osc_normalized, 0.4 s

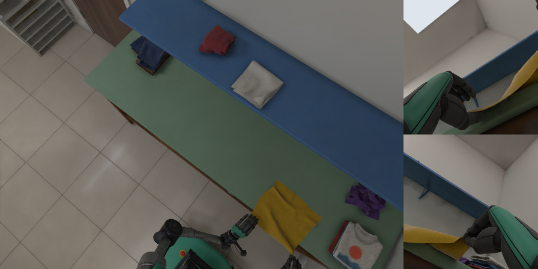R 481 -234 44, 98 15 -15, 15 2 99, 0, tips 13 42 124, 20 48 125, 4 48 125, -13 47 121, -28 49 109. L 521 -16 9, 99 -10 13, 13 -1 -99, 27, tips 15 -24 124, 21 -65 126, 4 -66 125, -13 -66 121, -28 -68 109. Base. Camera 439 242 1219, 21 17 -96, 61 -80 0

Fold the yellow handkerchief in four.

[0.000, 0.000, 0.000, 0.000, 0.000, 0.000, 1.00, 0.000, 0.000, 0.000, 0.000, 0.000, 0.000, 0.000, 0.000, 0.000, 0.000, 0.000, 0.000, 0.000, 0.000, 0.000, 0.012, 0.000, -0.022, 0.000, 0.000, 0.000, 0.73, 0.001, -0.032, 0.000, 0.000, 0.047, 0.001, 0.000, 0.039, 0.000, 0.000, 0.031, 0.000, -0.001, 0.040, 0.000, 0.000, 0.000, 0.000]
